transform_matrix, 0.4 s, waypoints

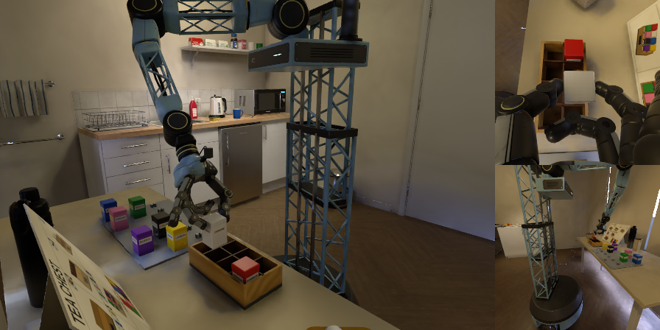R 478 384 164, -16 65 -74, 96 28 5, 42, tips 0 -32 176, 30 115 165, 0 34 179, -30 -26 119. Base. Camera 648 1060 481, -35 -90 -25, -93 37 -2
matrix: -0.241 0.957 -0.159 0.478 0.701 0.285 0.654 0.384 0.672 0.046 -0.739 0.164; gripper: 0.042; thumb: 0.000 -0.032 0.176; index: 0.030 0.115 0.165; middle: 0.000 0.034 0.179; ring: -0.030 -0.026 0.119
base: 0.000 0.000 0.000

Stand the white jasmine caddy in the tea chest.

matrix: -0.206 0.960 -0.187 0.463 0.768 0.277 0.577 0.436 0.606 -0.025 -0.795 0.153; gripper: 0.028; thumb: 0.000 -0.020 0.172; index: 0.030 0.116 0.164; middle: 0.000 0.019 0.175; ring: -0.030 -0.025 0.120
base: 0.000 0.000 -0.001
